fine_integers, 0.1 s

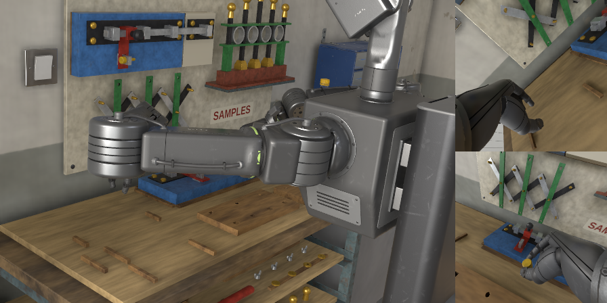R 505 -189 147, 2 43 -90, 100 0 2, 7, tips 13 24 104, 13 50 105, 6 37 56, -9 35 50, -18 34 45. L 543 211 135, 0 0 -100, -100 0 0, 16, tips 13 -19 105, 13 -60 106, 5 -36 62, -8 -33 56, -18 -33 50. Base. Camera -435 1039 636, 60 -74 -30, -76 -65 9
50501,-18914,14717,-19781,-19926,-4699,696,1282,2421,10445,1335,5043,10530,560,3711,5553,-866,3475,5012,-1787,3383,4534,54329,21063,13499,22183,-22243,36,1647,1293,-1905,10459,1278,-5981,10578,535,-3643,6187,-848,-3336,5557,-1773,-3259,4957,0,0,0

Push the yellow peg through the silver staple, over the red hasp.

52699,-16708,14842,-21094,-21333,-2566,0,1279,2978,10316,1418,4464,10350,553,3707,5538,-886,3496,4997,-1744,3380,4520,54334,21083,13490,22179,-22243,41,1586,1294,-1893,10456,1270,-5994,10578,530,-3655,6135,-855,-3337,5559,-1747,-3252,4950,-4,2,3
